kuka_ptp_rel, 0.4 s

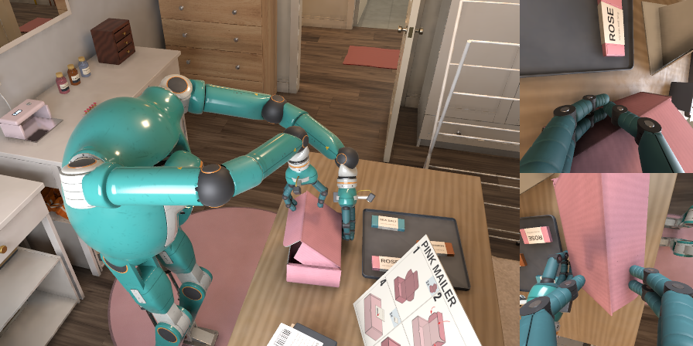R joints 104 20 -84 74 92 -77 -113, 494 88 162, 17 6 -98, -97 -14 -18, 62, tips 0 -39 146, 12 40 147, -12 39 146. L joints 75 40 -70 57 -70 54 -68, 623 100 55, 19 -56 -81, -1 -83 56, 0, tips 0 4 145, 12 -4 146, -12 -6 146. Torso joints 488. Base. Camera 690 -886 1061, -26 74 -62, 95 31 -2

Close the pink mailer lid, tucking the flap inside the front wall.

R: PTP_REL {A1 -1.97, A2 -3.11, A3 -1.92, A4 -4.23, A5 -3.17, A6 1.81, A7 -1.26}
R: GRIP(58.9)
R: SET_index({index_x 0.0, index_y -0.9, index_z 0.6})
R: SET_middle({middle_x 0.0, middle_y -1.0, middle_z 0.4})
L: PTP_REL {A1 0.03, A2 0.06, A3 0.00, A4 0.11, A5 -0.02, A6 -0.02, A7 0.06}
